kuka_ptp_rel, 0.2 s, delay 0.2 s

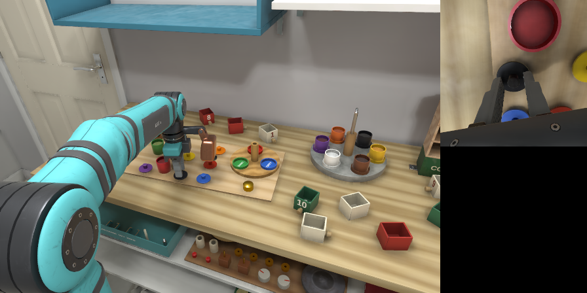R joints 2 -5 112 0 73 89, 594 -22 36, 0 0 -100, 100 -3 0, 27. Camera -154 -244 641, 82 10 -57, 8 -100 -6

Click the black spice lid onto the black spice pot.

PTP_REL {A1 -0.01, A2 -0.03, A3 0.07, A4 0.02, A5 0.05, A6 0.00}
GRIP(0.0)
